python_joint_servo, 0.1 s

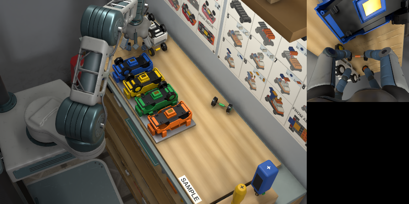R joints 60 -107 37 83 -9 40 -59, 478 275 86, 13 32 -94, -40 88 24, 62, tips 0 -41 158, 41 0 157, 0 40 157, -41 0 157. Torso joints 549. Base. Camera 51 -813 1135, 26 57 -78, 91 -42 0
arm.servo_j([1.047, -1.860, 0.653, 1.455, -0.162, 0.702, -1.024])
arm.gripper.move(0.062)
arm.move_thumb(0.000, -0.041, 0.158)
arm.move_index(0.041, 0.000, 0.157)
arm.move_middle(0.000, 0.040, 0.157)
arm.move_ring(-0.041, 0.000, 0.157)
torso.move(0.549)
base.move(0.000, 0.000, 0.000)

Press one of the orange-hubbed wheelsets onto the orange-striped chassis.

arm.servo_j([1.027, -1.845, 0.699, 1.447, -0.162, 0.665, -1.041])
arm.move_middle(0.000, 0.041, 0.157)
